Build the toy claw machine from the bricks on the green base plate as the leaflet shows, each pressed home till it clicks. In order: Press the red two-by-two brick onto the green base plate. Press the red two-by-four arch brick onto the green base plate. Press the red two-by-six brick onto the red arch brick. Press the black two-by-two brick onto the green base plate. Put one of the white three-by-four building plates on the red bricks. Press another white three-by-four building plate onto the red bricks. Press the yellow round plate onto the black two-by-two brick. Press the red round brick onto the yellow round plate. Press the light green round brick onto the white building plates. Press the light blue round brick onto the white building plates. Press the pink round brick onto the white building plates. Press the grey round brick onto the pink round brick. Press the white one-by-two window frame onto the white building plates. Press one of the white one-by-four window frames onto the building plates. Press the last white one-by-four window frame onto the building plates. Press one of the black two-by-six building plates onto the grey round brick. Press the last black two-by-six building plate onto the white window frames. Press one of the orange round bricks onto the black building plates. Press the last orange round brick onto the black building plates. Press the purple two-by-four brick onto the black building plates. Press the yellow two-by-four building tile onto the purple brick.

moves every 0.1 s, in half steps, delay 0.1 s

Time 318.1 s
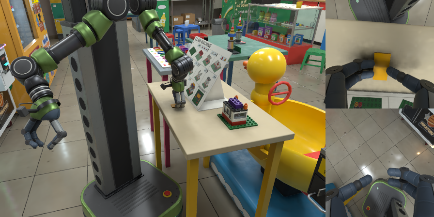C528 R407606394491591459405504530030t500476630i512523631m488523631e455514469 L514635514500600500478500597022t500520628i512482630m488482630e476518541

hold
L500494500
L501486498
L505470493499510502500
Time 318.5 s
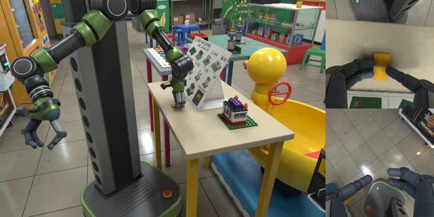C528 R407606394491591459405504530030t500476630i512523631m488523631e455514469 L514634514500600500478500597021t500520629i512482630m488482630e475517542

L514454482497524503500
L531444460492552503500
L545440440492580503500
L560432418493604502500
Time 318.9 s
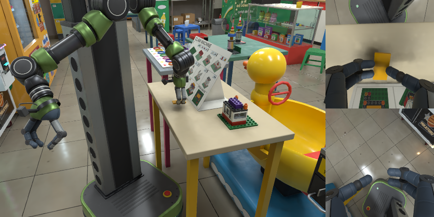C528 R407606394491591459405504530030t500476630i512523631m488523631e455514469 L517626510498600497497503600021t500520629i512482630m488482630e476516546

L570424403496618499500t500497499
L587420394500618496500
L602424394503612493500
L621432406505596493500
